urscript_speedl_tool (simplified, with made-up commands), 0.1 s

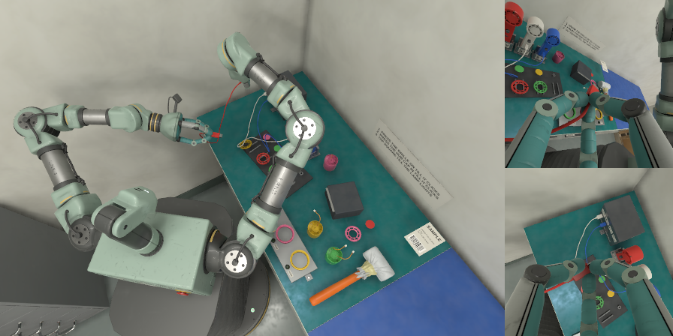R -79 716 736, 4 86 51, 92 17 -36, 8, tips 0 -14 146, 8 5 145, -11 7 146. L -207 752 528, 94 33 -8, 30 -92 -25, 2, tips 0 9 146, 7 -5 146, -8 -5 147. Base. Camera 1116, -7 88 46, 100 8 0

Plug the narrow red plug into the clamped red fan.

right: speedl(in_tool([0.000, 0.000, 0.000, 0.00, 0.00, 0.00]), a=5)
right: rq_move(255)
right: set_thumb([0.000, 0.000, 0.000])
right: set_index([0.000, 0.000, 0.000])
right: set_middle([0.000, 0.000, 0.000])
left: speedl(in_tool([0.000, 0.000, 0.000, 0.00, 0.00, 0.00]), a=5)
left: rq_move(255)
left: set_thumb([0.000, 0.000, 0.000])
left: set_index([0.000, 0.000, 0.000])
left: set_middle([0.000, 0.000, 0.000])
set_base([0.000, 0.000, 0.00])
